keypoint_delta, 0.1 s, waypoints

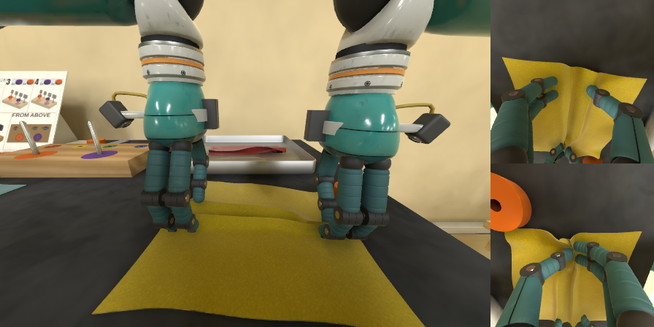R 109 138 169, -1 100 -2, -4 -2 -100, 0, tips 0 -6 144, 12 10 145, -12 11 146. L -73 127 187, 0 100 -2, 6 2 100, 43, tips 0 30 145, 12 -30 147, -12 -29 147. Base. Head 0 20. Camera 154, 0 34 94, 100 0 0

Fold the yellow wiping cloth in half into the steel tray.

R499504502502500500502500500t500503498i500499500m500496499 L501497502501500503500500494t500501500i500499500m500499500 B500500500 E501501
